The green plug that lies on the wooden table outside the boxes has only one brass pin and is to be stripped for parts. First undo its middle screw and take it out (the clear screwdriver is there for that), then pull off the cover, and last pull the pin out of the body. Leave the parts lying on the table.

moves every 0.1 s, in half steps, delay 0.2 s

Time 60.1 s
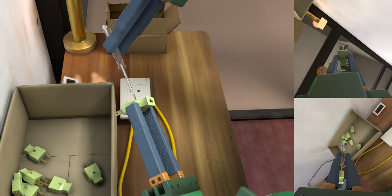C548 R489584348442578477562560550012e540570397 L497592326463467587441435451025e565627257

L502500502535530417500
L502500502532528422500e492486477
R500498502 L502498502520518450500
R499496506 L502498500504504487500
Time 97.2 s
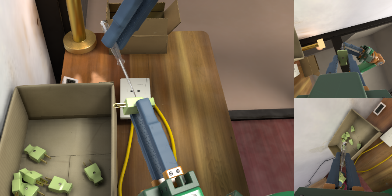C548 R489584350445579474562560551012e541571397 L497592326464467587535408480025e566629266

L502500498458462606500
L502498498458462606500
R500500498 L500500498456460606500
L502500500456460606500
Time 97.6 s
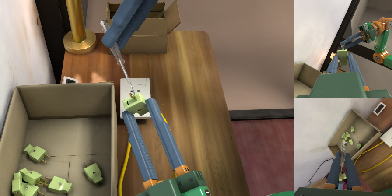C548 R489584350445579474562560551012e541571397 L497592326464468587592470527025e567629269

L502500500456462606500
L502498498456462606500
L502498498457462608500
R500500498 L502500500458462606500
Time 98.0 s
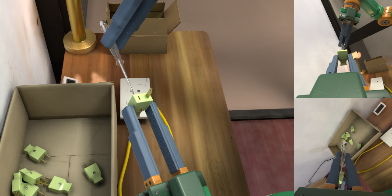C548 R488584350445579474562560551012e541571397 L497592326463468587577542548025e567630271

L500500500458462606500
L502500500459464600500
R502498500 L502498498474478563500
hold
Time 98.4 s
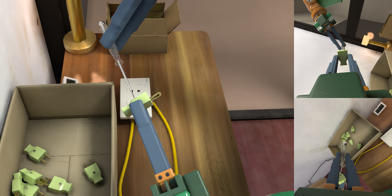C548 R488584350445579474562560551012e541571397 L497592326463468587509592538025e567630272

hold
L502500500
R502500498
R505502491 L502500500500500502500
R506504487 L502500500503502493500
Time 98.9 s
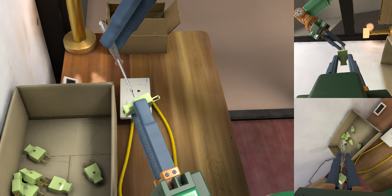C548 R488584350445579474562560551012e541571397 L497592326463468587489595530025e567630273

R506502489498500500500 L502498498517514457500
L502498498533530418500
R504500497 L502500500543536400500
L502500500544538394500
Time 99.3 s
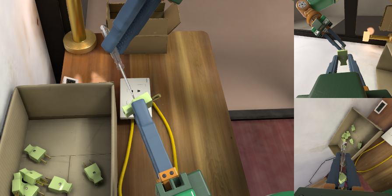C548 R489585348444579473562561550012e540571397 L497592326463468587511592539025e567630272

L502500500542538394500
R504498499 L500500500542538394500
L502500500544538394500
L502498500544538396500
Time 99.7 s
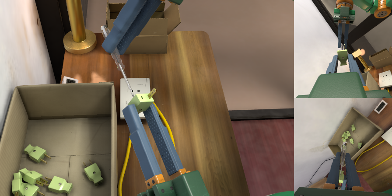C548 R489585348444579473562561550012e540571397 L497592326463468587579539548025e567630271

R504500497 L502498500544538394500
L502498500544538396500
R504500499 L502500500544538396500
L500500502544540394500
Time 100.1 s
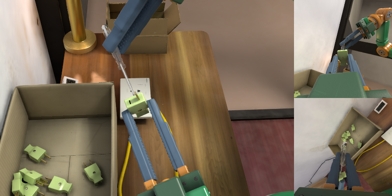C548 R489584348444579473562561550012e541571397 L497592326463468587588457521025e567630268

L500498502544540394500
L500498500544538394500
L502498500542538396500
L502500500544538396500
